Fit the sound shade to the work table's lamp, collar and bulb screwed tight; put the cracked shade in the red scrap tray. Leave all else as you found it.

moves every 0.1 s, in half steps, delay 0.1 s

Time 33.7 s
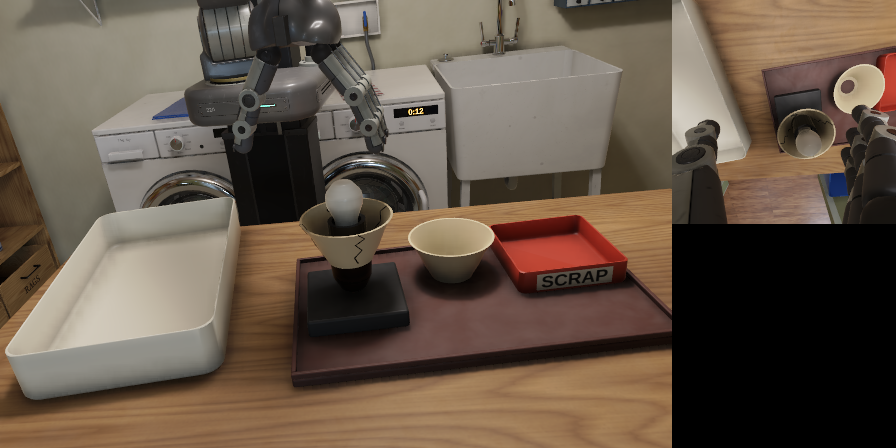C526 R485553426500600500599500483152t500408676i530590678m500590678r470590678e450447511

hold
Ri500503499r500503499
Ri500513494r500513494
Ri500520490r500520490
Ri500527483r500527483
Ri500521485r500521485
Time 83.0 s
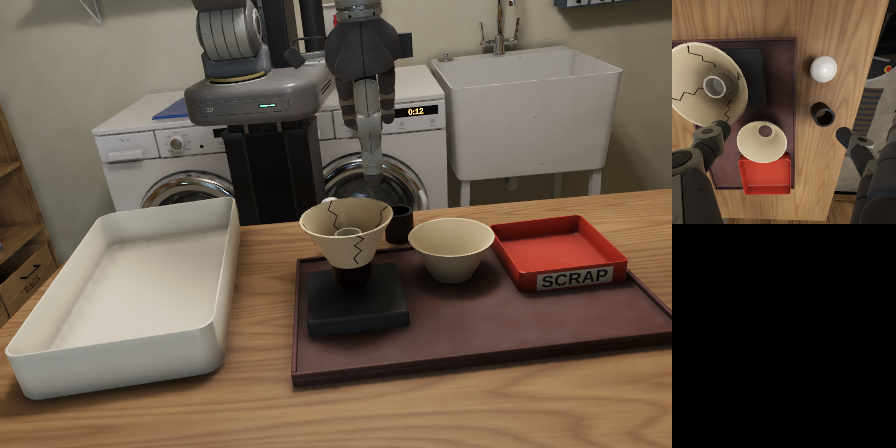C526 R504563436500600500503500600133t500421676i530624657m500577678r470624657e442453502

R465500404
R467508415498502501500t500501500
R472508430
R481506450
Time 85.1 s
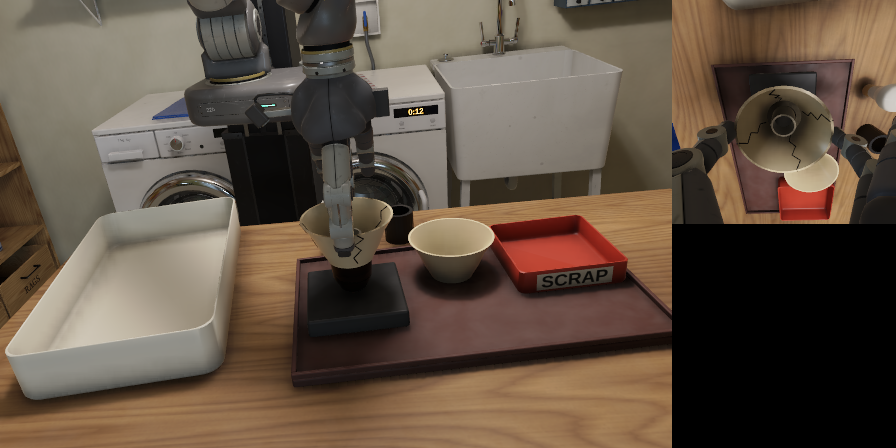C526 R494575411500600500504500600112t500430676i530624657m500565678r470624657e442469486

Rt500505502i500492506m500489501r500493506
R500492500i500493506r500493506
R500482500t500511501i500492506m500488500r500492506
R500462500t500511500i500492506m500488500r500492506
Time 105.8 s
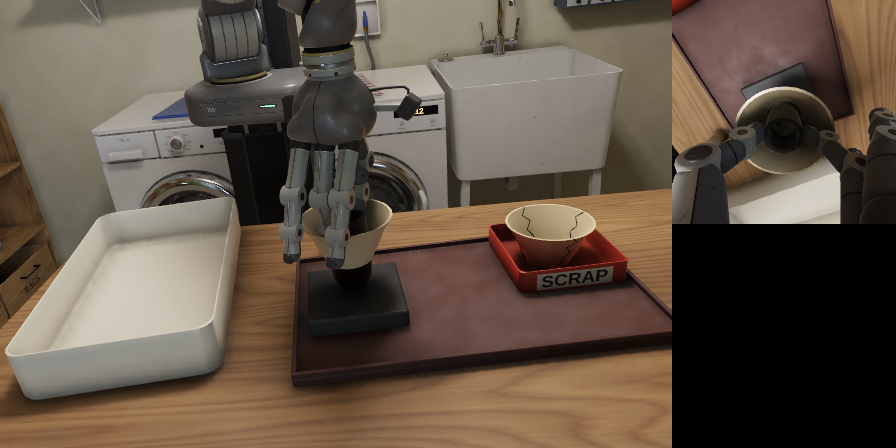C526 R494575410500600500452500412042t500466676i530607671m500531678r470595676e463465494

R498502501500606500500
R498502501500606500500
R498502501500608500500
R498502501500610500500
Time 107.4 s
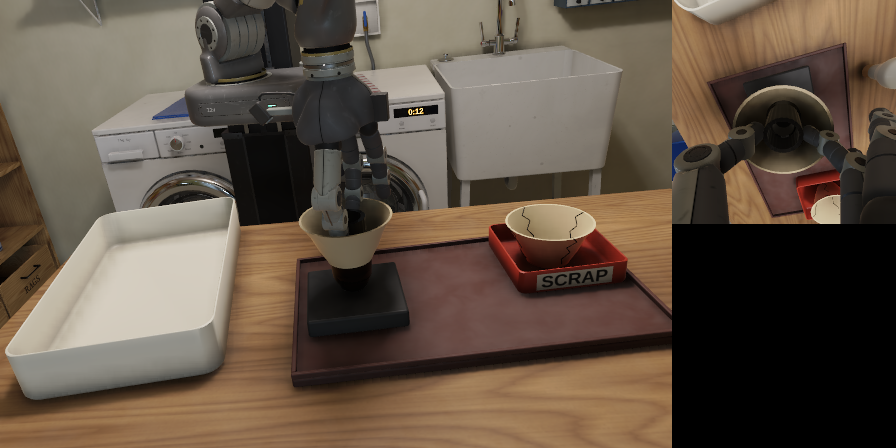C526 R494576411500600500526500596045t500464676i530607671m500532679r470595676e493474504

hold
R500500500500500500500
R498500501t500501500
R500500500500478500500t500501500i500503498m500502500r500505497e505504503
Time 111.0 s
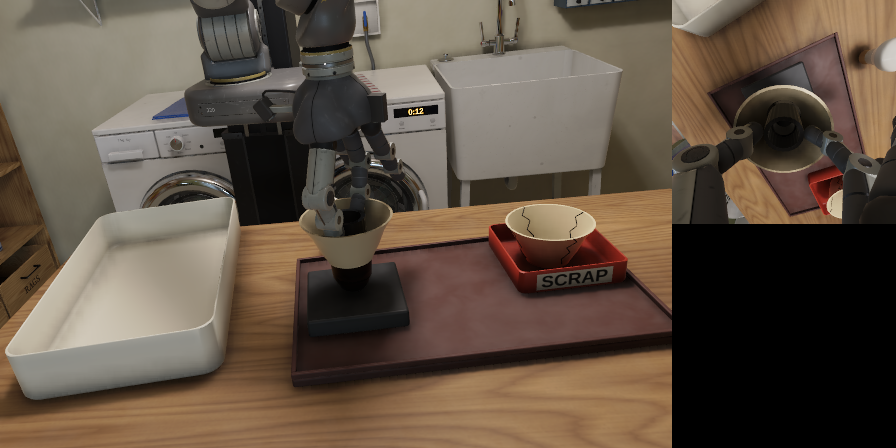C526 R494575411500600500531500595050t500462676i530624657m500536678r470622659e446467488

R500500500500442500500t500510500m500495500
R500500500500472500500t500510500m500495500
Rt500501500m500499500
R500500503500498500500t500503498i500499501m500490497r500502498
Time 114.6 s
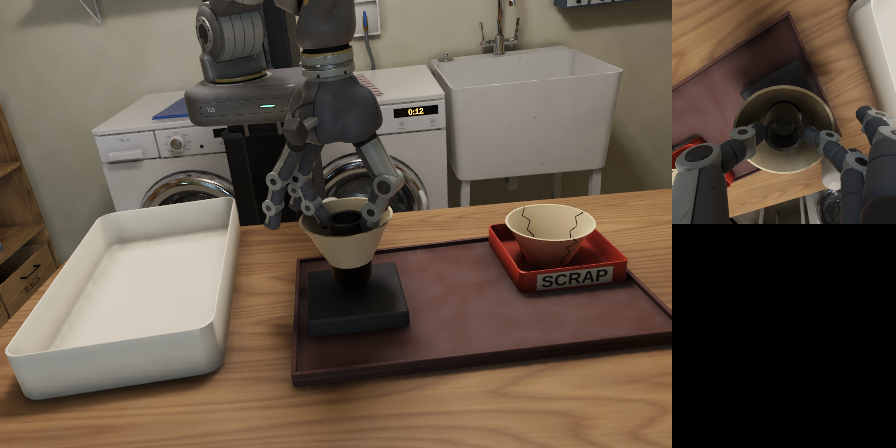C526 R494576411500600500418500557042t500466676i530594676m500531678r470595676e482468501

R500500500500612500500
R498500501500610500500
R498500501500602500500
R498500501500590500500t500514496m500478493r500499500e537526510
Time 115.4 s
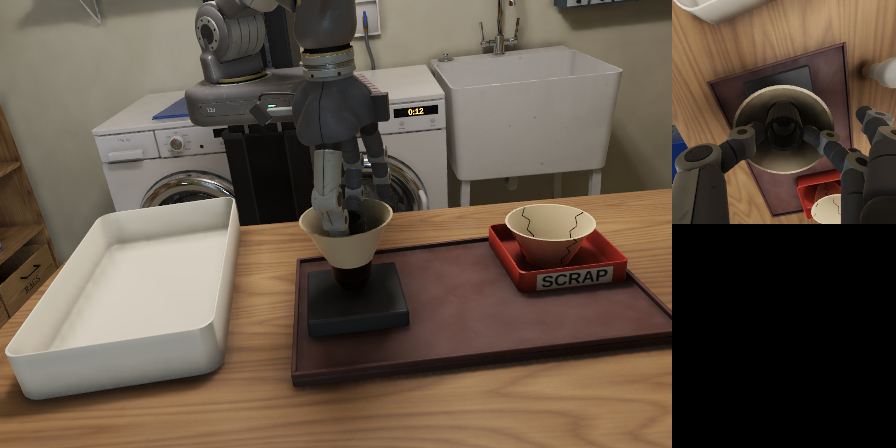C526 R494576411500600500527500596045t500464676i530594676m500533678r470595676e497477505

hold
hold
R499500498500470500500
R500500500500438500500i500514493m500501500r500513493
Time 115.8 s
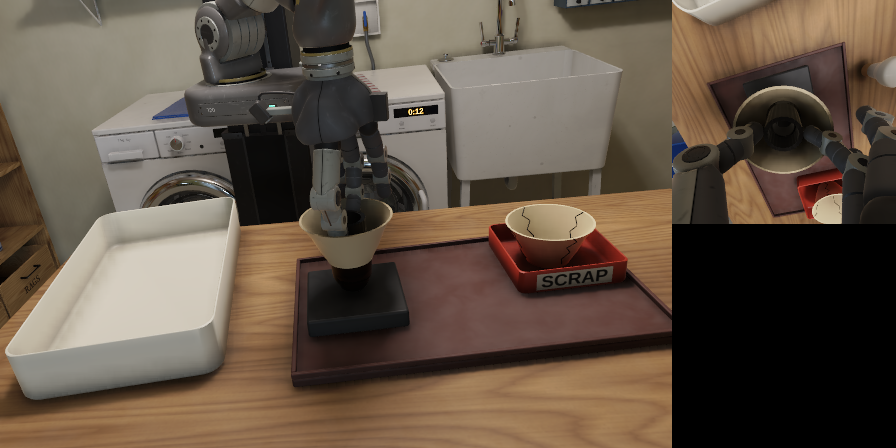C526 R494575411500600500524500597049t500462676i530594676m500535678r470595676e497478505

R500498500500412500500i500520489r500517491
R498500501500398500500i500519488r500516490
R500500500500390500500i500512492r500512491
R500500500500388500500i500509493r500510492
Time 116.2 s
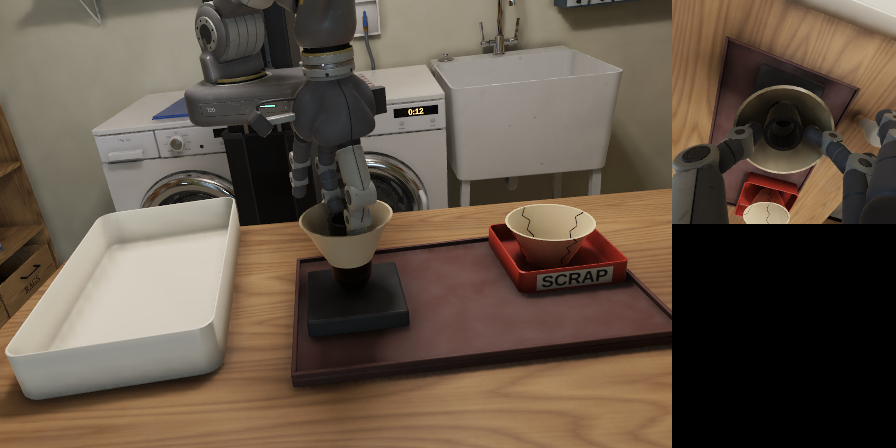C526 R494576411500600500456500590050t500462676i530614665m500535678r470612667e492473504

R500498500500388500500
R500498500500390500500i500504497r500505496
R500498500500388500500i500504497r500504497
R500498500500388500500
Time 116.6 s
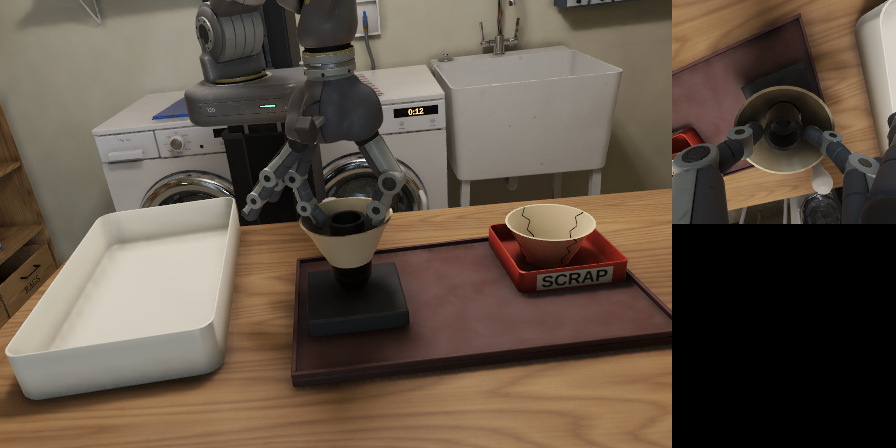C526 R494575411500600500403500526050t500462676i530622659m500536678r470621660e484469501

R498500501502390499500i500502498r500502498
R500500500502390499500r500501499
R499500498500388500500i500501499
R500500500500390500500
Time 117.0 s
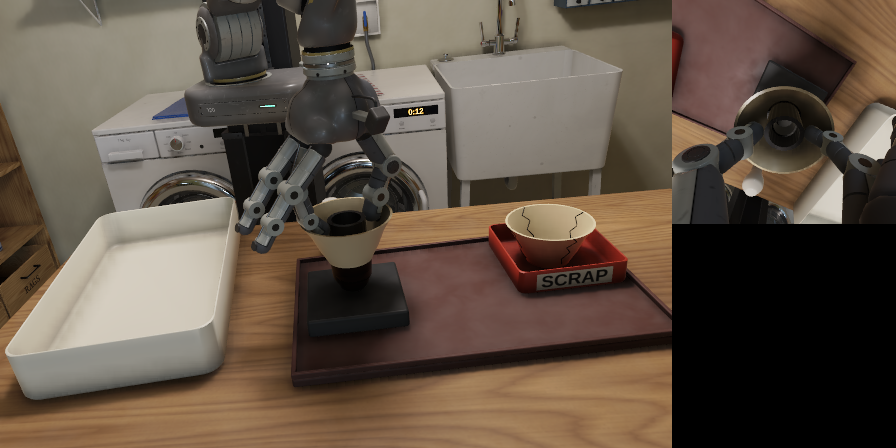C526 R494575410500600500417500444050t500462676i530624657m500536678r470624657e476466499

R498498501500392500500
R498498501500394500500
R500500500502394499500
R500500500502394499500
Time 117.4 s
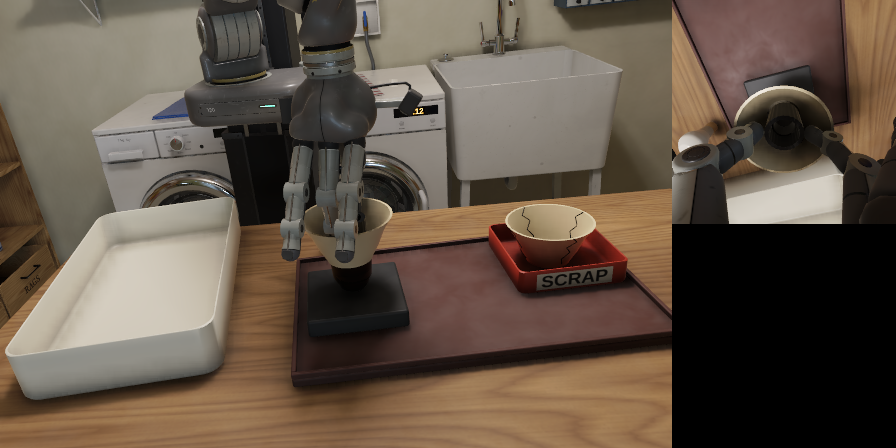C526 R494575411500600500486500401050t500462676i530625657m500536678r470624657e469464497

R499500498500394500500
R498500501500394500500
R498500501500396500500
R499500498500394500500
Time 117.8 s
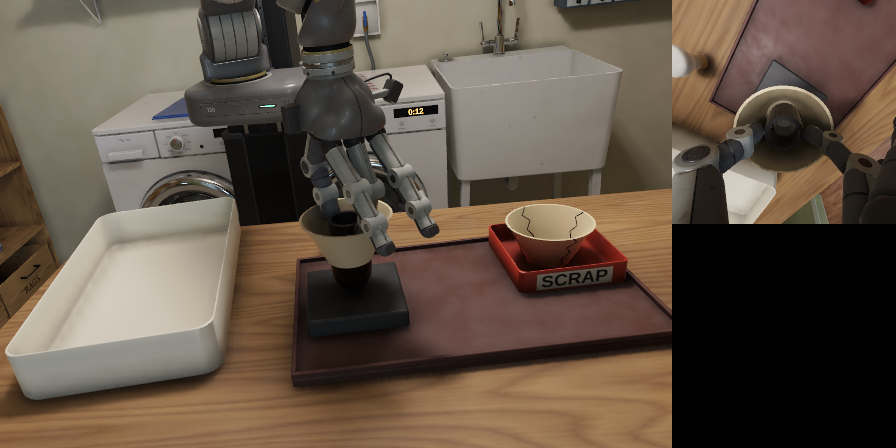C526 R494575411500600500562500422050t500462676i530625657m500536678r470624657e462464494

R500500500500394500500
R500500500500394500500
R500500500500394500500
R500500500500394500500
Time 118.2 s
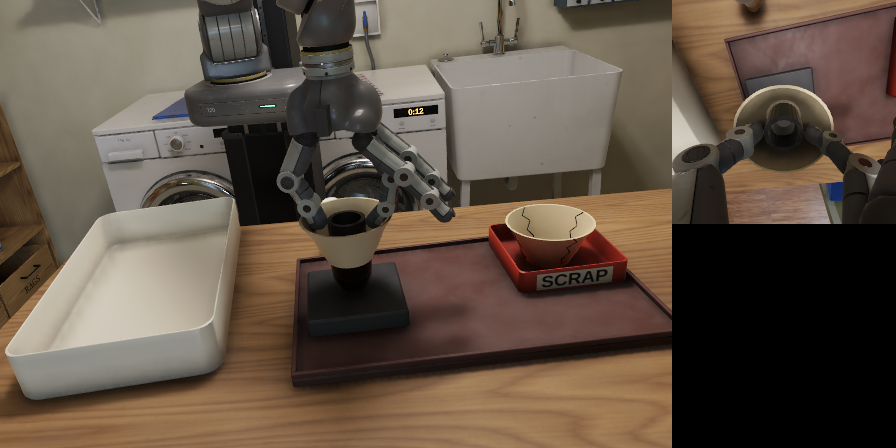C526 R494575411500600500600500492050t500462676i530625657m500536678r470624657e456465492

R500500500500396500500
R500498500500394500500
R500498500500394500500
R500500500500398500500
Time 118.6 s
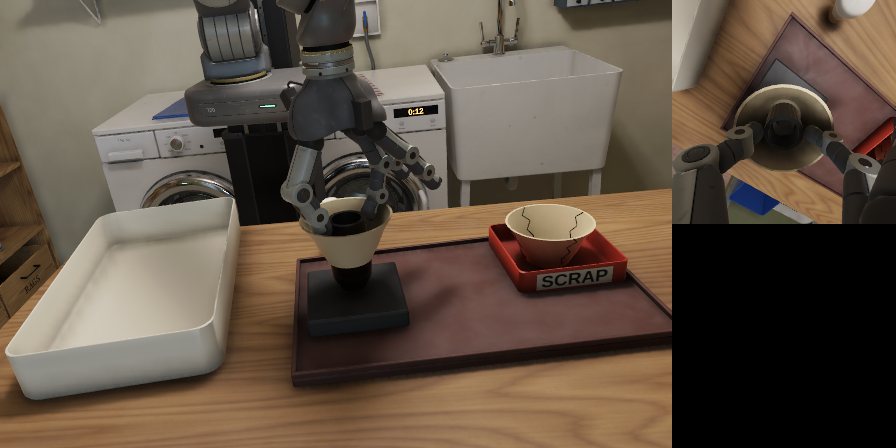C526 R494575411500600500574500567050t500462676i530625657m500536678r470624657e450466489

R500502500500402500500
R500500500500408500500
R500498500500422500500t500505500m500495500
R500500500500452500500
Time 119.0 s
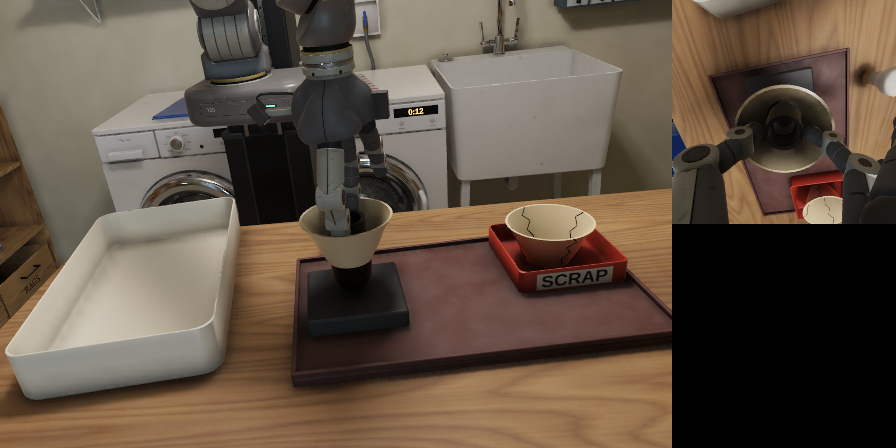C526 R494575411500600500511500599050t500462676i530625657m500535678r470624657e445468487

R498500501500478500500t500505500m500495500
R500500500t500503499m500495499
Rt500509498i500495505m500486496r500495504
Rt500514496i500493506m500478493r500493506
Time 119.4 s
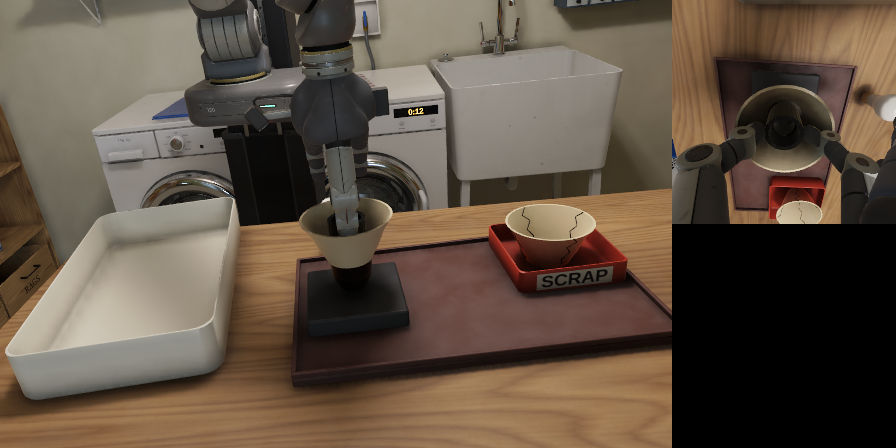C526 R494575410500600500494500600044t500465676i530624657m500533678r470624657e444468487

Rt500515495i500493506m500476492r500492506
R500500500500508500500t500516495i500490508m500475492r500492506
R500500500500532500500i500494505r500492506
R500498500500560500500i500495503r500492505e521490509
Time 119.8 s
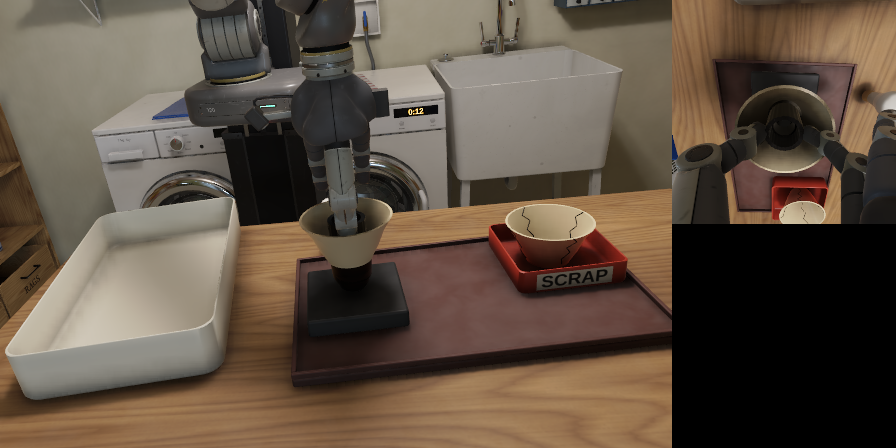C526 R494575410500600500500500600041t500467675i530613667m500532678r470615665e444469487

R500498500500584500500i500497502r500492505
R500500500498598501500i500496502r500492505
R500498500498602501500i500495503r500492505
R500498500500602500500t500515496r500492504
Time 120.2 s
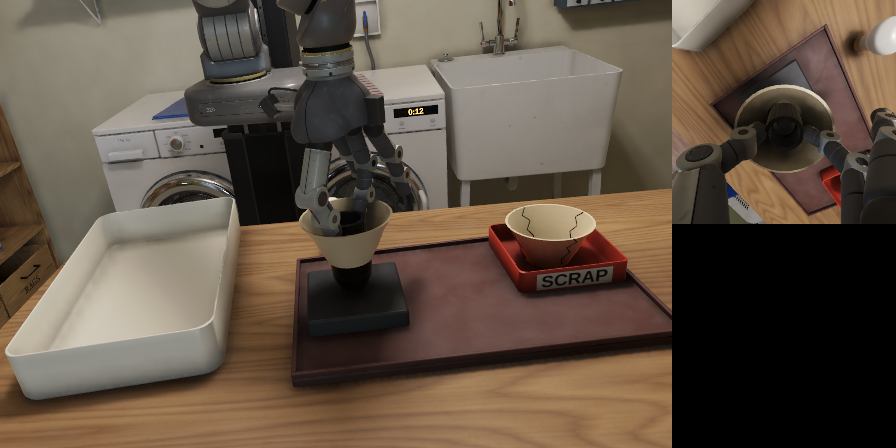C526 R494575410500600500561500579041t500467675i530607671m500532678r470605671e449467488

R500500500500602500500i500495503r500492504
R500500500500606500500
R500498500500606500500
R500498500500606500500
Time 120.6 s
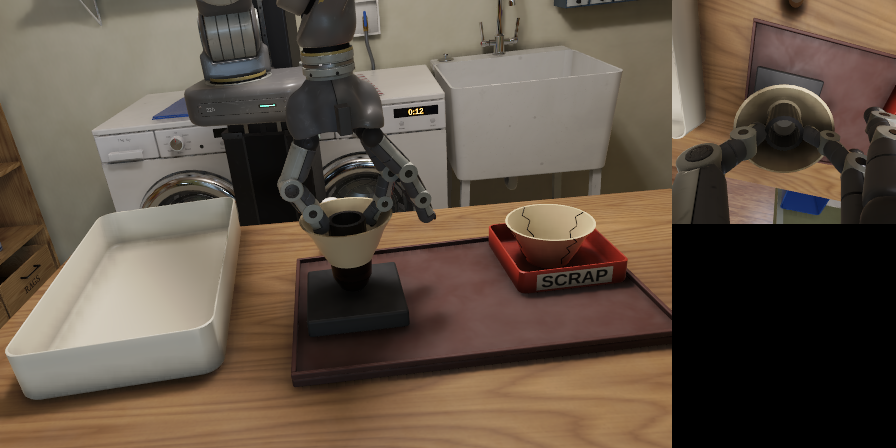C526 R494575410500600500599500511041t500467676i530602674m500532678r470596675e454465490

R500500500498606501500
R500500500498608501500
R500500500500608500500
R500500500500608500500
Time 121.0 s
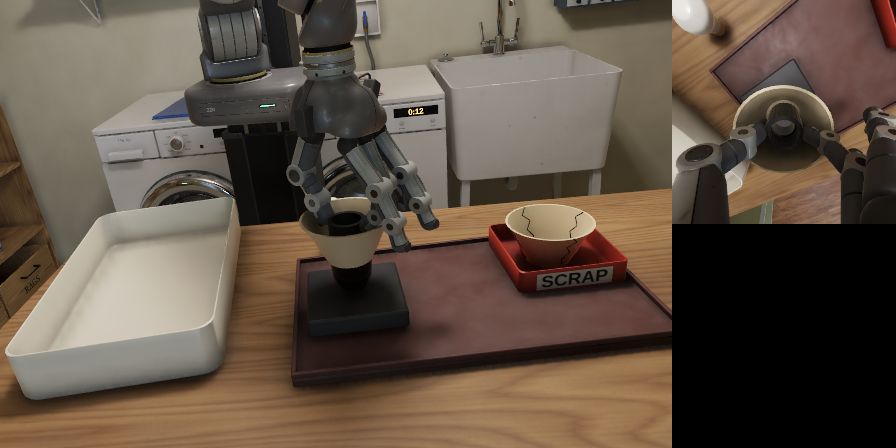C526 R494575411500600500576500435041t500467676i530601674m500531678r470596676e460464493

R500500500500606500500
R500500500500606500500
R500500500500608500500
R500500500500608500500
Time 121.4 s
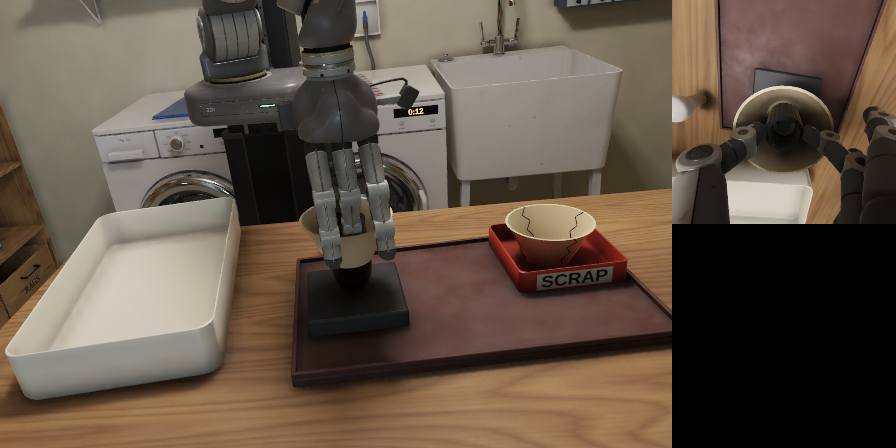C526 R494576411500600500505500400041t500467676i530601674m500531678r470596676e466465495

R500500500500606500500
R498500501500606500500
R498500501500608500500
R498500501500610500500
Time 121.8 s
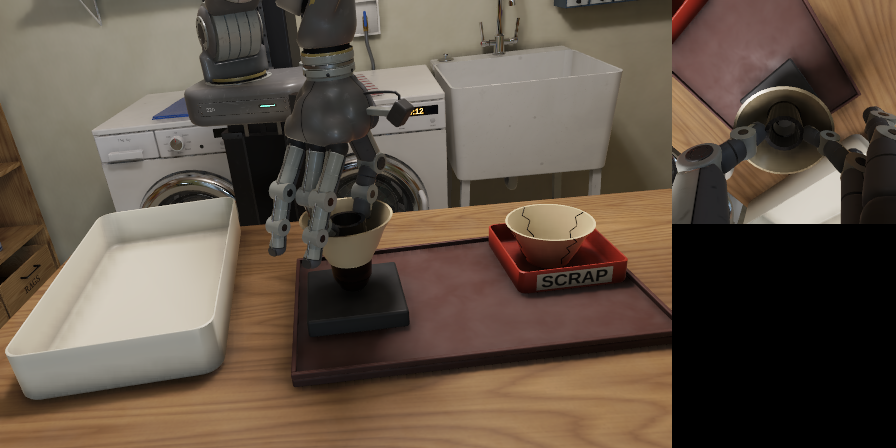C526 R494576411500600500430500429041t500467676i530601674m500531678r470596676e472465497

R498500501498610501500
R498500501498612501500
R498500501500612500500
R498500501500612500500e542516512
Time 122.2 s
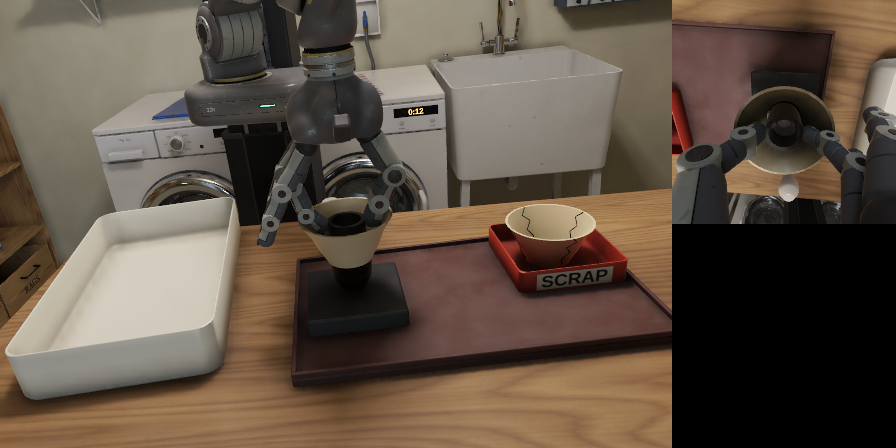C526 R494576410500600500400500506041t500467676i530601674m500531678r470596676e479467500

R498500501500612500500
R500500500500612500500
R500500500500612500500
R498500501500612500500
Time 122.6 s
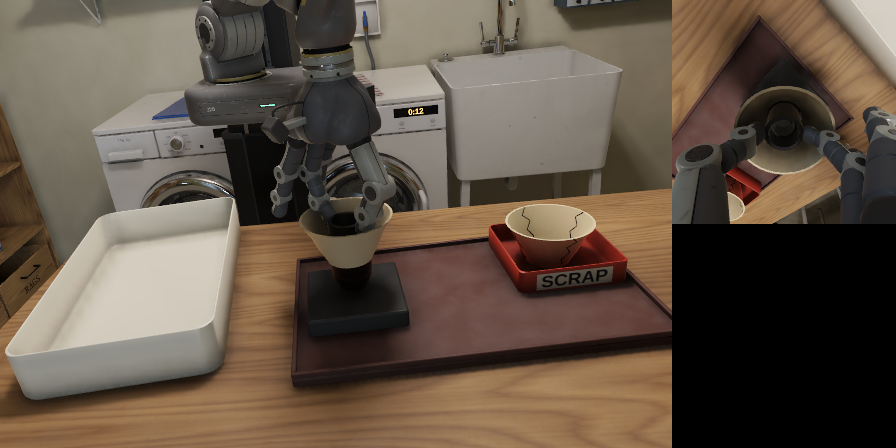C526 R494576410500600500439500580041t500466676i530601674m500531678r470596676e487471502

R498500501500610500500
R498500501500600500500
R498500501500582500500e537530510
R498500501500548500500
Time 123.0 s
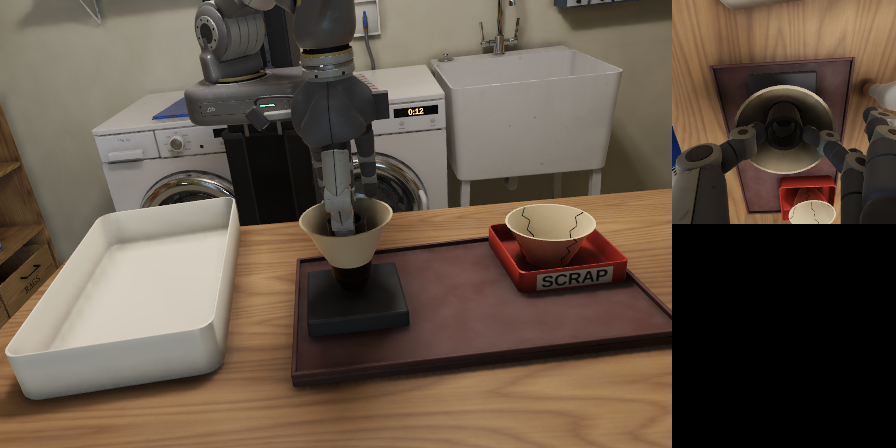C526 R494576410501600500513500599042t500466676i530601674m500531678r470596676e495476504

R500498500500518500500
R503500500500504500500
hold
Rt500512497m500482495r500499500
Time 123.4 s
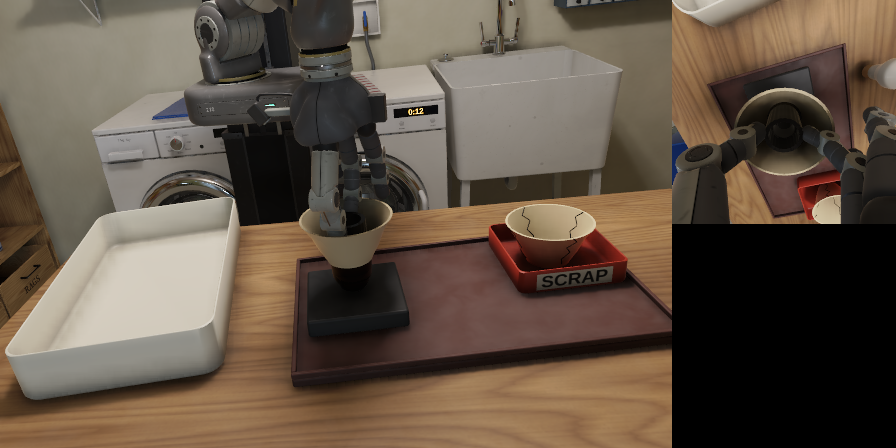C526 R494576411500600500527500596042t500466676i530601674m500531678r470596676e498479505

R504498499t500504499m500494499
R504496499t500499500m500501500r500501500e508508504
R503488500t500498500m500502500r500501500e512510505
R504474502t500499500m500499500e508500509
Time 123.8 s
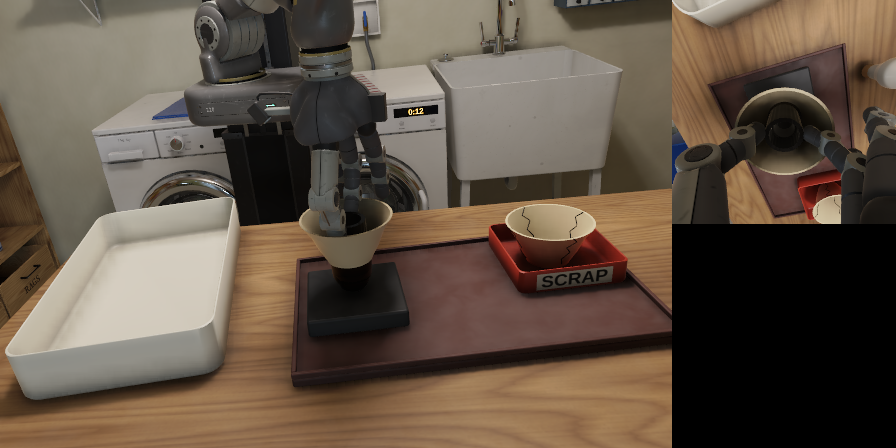C526 R494575411500600500527500596045t500465676i530601674m500534678r470596676e499479505

R501458504500492500500t500499500m500500499
R498448510500482500500t500494500i500505497m500506500r500507497
R495450522500462500500t500493500i500513491m500507500r500517491
R493462538500442500500i500518488r500518489
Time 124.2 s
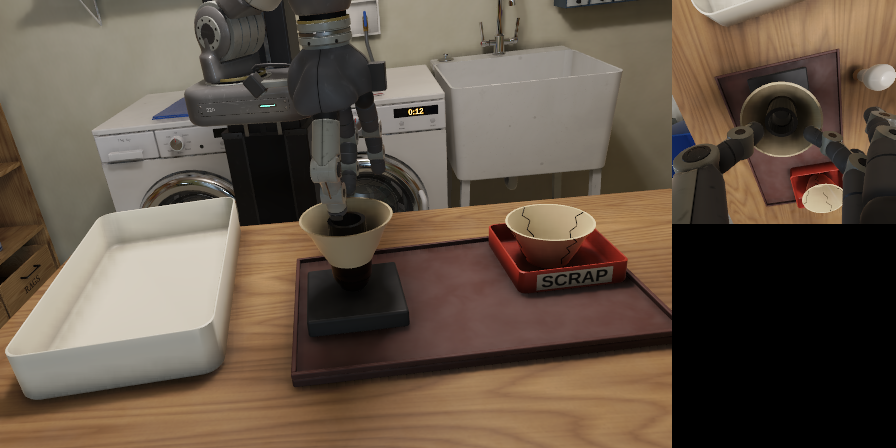C526 R494566412500600500517500598051t500462676i530604672m500536678r470600674e499476508

R490482553501420502500i500514490r500514490
R489500562501402502500i500510492r500511491
R490512566501394502500i500506495m500501500r500510492
R489516567500390500500i500504496
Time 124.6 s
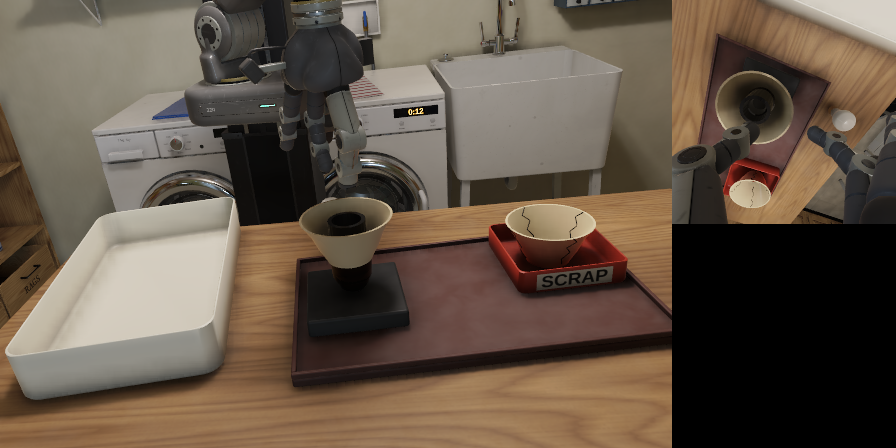C526 R492563424500600500454500589059t500458676i530621660m500540678r470619662e493463516

R489520564500390500500r500504497
R488524563501392502500i500501499
R489530562501392502500i500503497
R491534560501392502500i500503497
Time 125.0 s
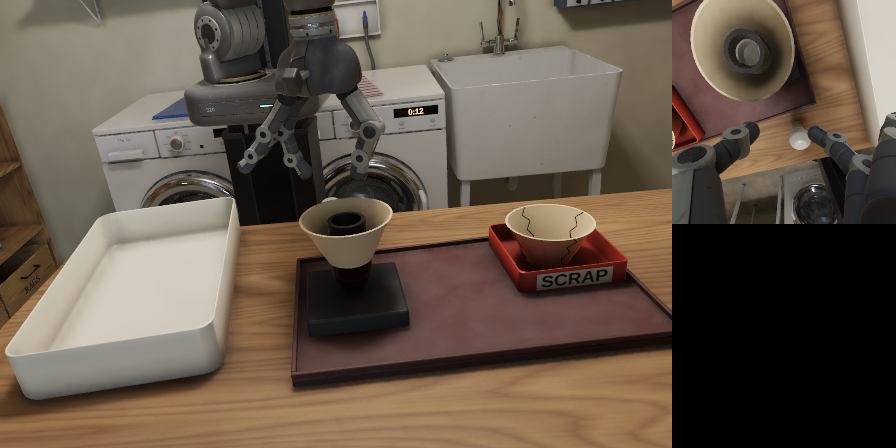C526 R490568438500600499403500525059t500457676i530621661m500540678r470625657e482451524

R490536559501392502500i500505496
R491536557503394500500i500503497
R492532552503406500500
R492526543500420500500i500505496
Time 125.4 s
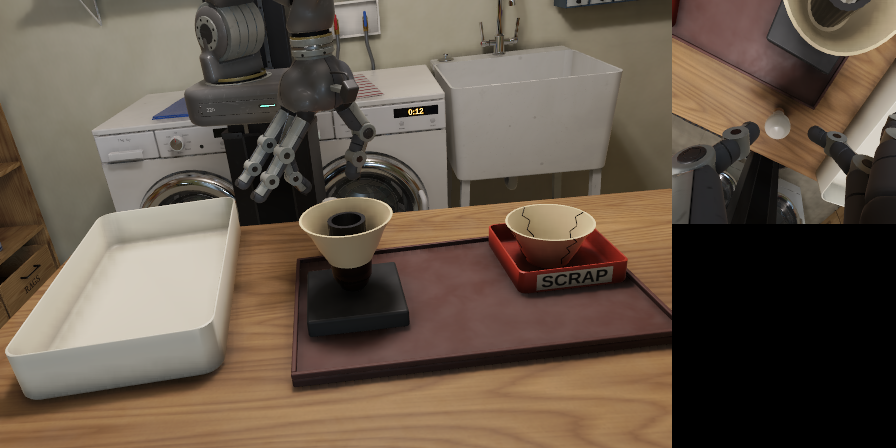C526 R488576451500600500416500446059t500457676i530621661m500540678r470625657e472446526

R495518531500444500500i500503497
R497510518500466500500i500505496
R498506507500484500500i500505496
hold
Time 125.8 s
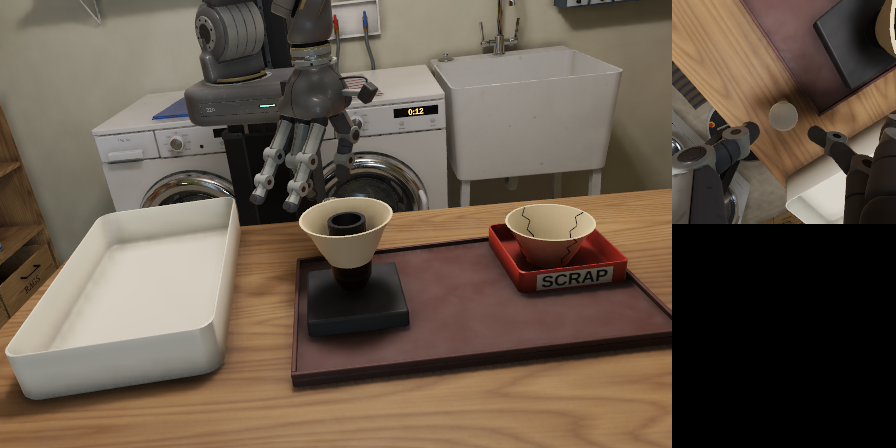C526 R487580457500600499442499418059t500457676i530621660m500540678r470625657e468444527

Ri500502498
hold
R500500500
R500504500
R500512500
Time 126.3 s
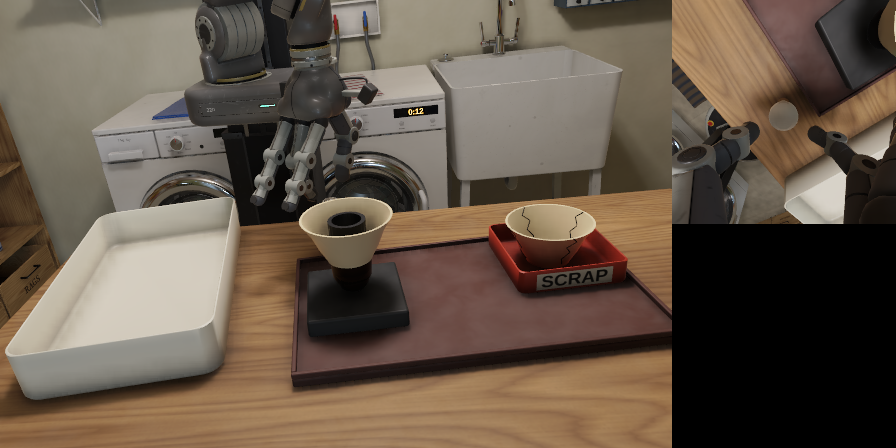C526 R487580457500600499442500418059t500457676i530625657m500540678r470625657e468444527

R500524500
R501534502
R501540502
R500540500
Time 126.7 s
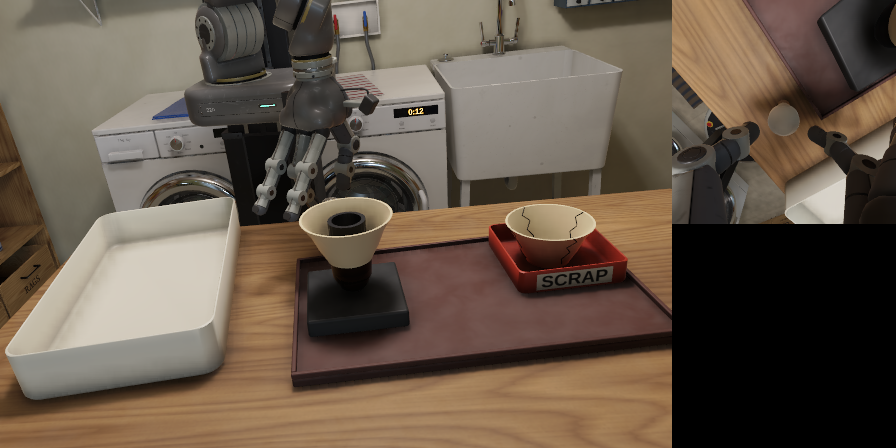C526 R487585457500600500442500419059t500457676i530625657m500540678r470625657e470445524

R500530500
R500518500t500504500m500496500
R500510500t500512500m500488500
Rt500512500m500488500
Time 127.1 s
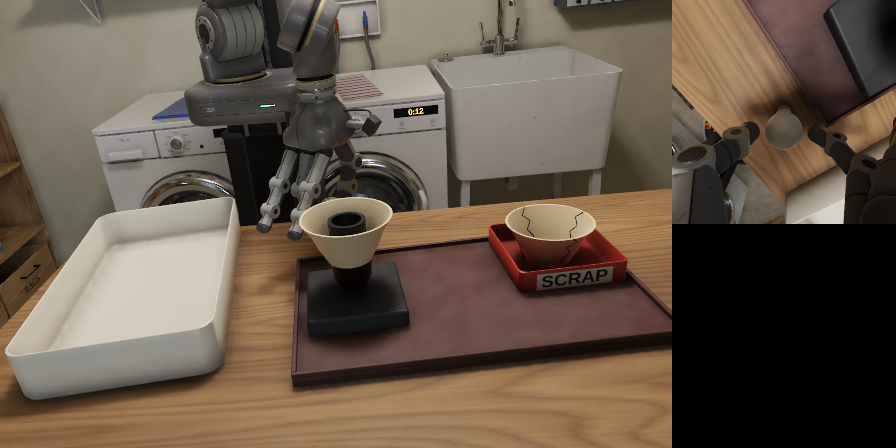C526 R487592457500600500442500418058t500458676i530625657m500540678r470625657e472448520

Rt500508500m500494500
Rt500504499i500498501m500493498r500499501
R498500501t500510497i500494505m500482494r500496504
Rt500516494i500493506m500473490r500492507
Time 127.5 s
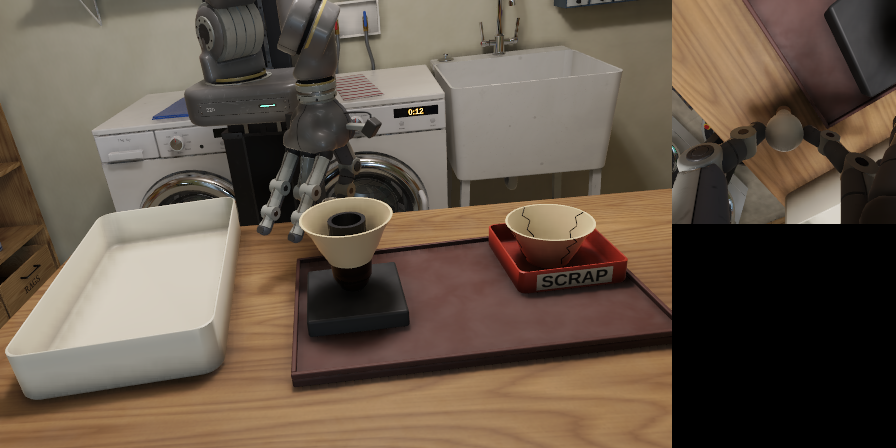C526 R487592457500600499442500419042t500466676i530624658m500532679r470624657e472449520

R500498500i500492506r500491507
R500488500t500518495i500492506m500473491r500492506
R500474500t500517495i500492506r500492506
R500450500i500492505r500492505e491482529
